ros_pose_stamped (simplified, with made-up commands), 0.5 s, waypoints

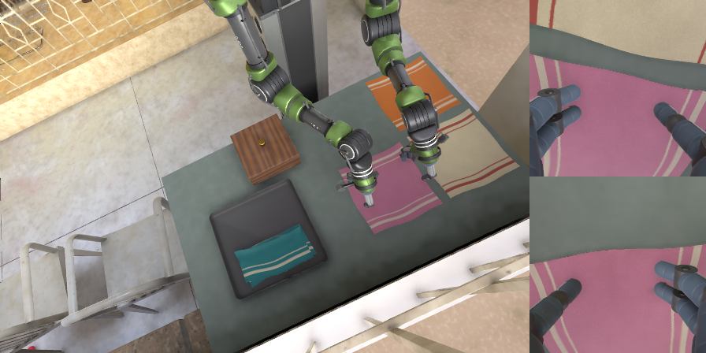R 540 -73 50, 0 0 -100, -100 6 0, 72, tips 0 -45 146, 12 44 147, -12 44 147. L 543 133 50, 0 0 -100, 100 8 0, 72, tips 0 45 146, 12 -44 147, -12 -44 147. Base. Camera 816 -320 1081, -43 -2 -90, 39 90 -20
right_pose: {position: {x: 0.5401, y: -0.0730, z: 0.0502}, orientation: {x: 0.686, y: -0.728, z: 0.001, w: 0.002}}
right_gripper: {position: 0.0721}
right_thumb: {thumb_x: 0.0000, thumb_y: -0.0452, thumb_z: 0.1456}
right_index: {index_x: 0.0115, index_y: 0.0440, index_z: 0.1468}
right_middle: {middle_x: -0.0115, middle_y: 0.0439, middle_z: 0.1467}
left_pose: {position: {x: 0.5433, y: 0.1330, z: 0.0497}, orientation: {x: 0.677, y: 0.736, z: -0.002, w: 0.001}}
left_gripper: {position: 0.0721}
left_thumb: {thumb_x: 0.0000, thumb_y: 0.0451, thumb_z: 0.1457}
left_index: {index_x: 0.0115, index_y: -0.0441, index_z: 0.1467}
left_middle: {middle_x: -0.0115, middle_y: -0.0441, middle_z: 0.1467}
base: {forward: 0.0000, left: 0.0000, turn_left: 0.000}

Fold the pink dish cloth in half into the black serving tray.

right_pose: {position: {x: 0.5455, y: -0.0712, z: 0.0166}, orientation: {x: 0.686, y: -0.728, z: 0.001, w: 0.001}}
right_gripper: {position: 0.0726}
right_thumb: {thumb_x: 0.0000, thumb_y: -0.0451, thumb_z: 0.1456}
right_index: {index_x: 0.0115, index_y: 0.0436, index_z: 0.1468}
right_middle: {middle_x: -0.0115, middle_y: 0.0443, middle_z: 0.1467}
left_pose: {position: {x: 0.5492, y: 0.1346, z: 0.0159}, orientation: {x: 0.677, y: 0.736, z: -0.001, w: 0.002}}
left_gripper: {position: 0.0724}
left_thumb: {thumb_x: 0.0000, thumb_y: 0.0458, thumb_z: 0.1457}
left_index: {index_x: 0.0115, index_y: -0.0445, index_z: 0.1468}
left_middle: {middle_x: -0.0115, middle_y: -0.0436, middle_z: 0.1467}
